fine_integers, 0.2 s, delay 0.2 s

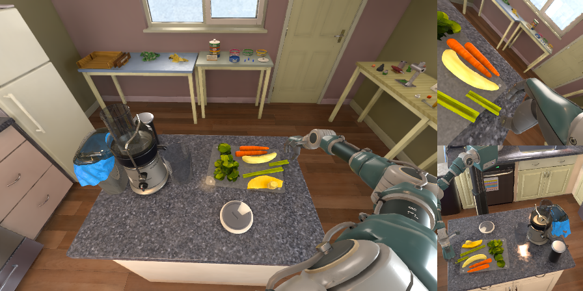R 475 -635 72, -1 1 -100, 96 -28 -1, 38, tips 15 20 124, 24 73 125, 6 73 125, -10 40 66, -21 39 60. Base. Head -28 45. Camera 124 -46 724, 62 -33 -71, -47 -88 0
47461,-63532,7201,-25070,-18705,29,3830,1530,2009,12406,2381,7333,12527,644,7345,12532,-975,4036,6582,-2141,3916,5996,0,0,0,-4933,7840

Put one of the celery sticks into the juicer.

47517,-63123,6394,-25201,-18635,-35,3783,1524,2054,12405,2384,7325,12529,647,7338,12536,-979,4016,6524,-2122,3916,6010,-2,16,-1,-4937,7840
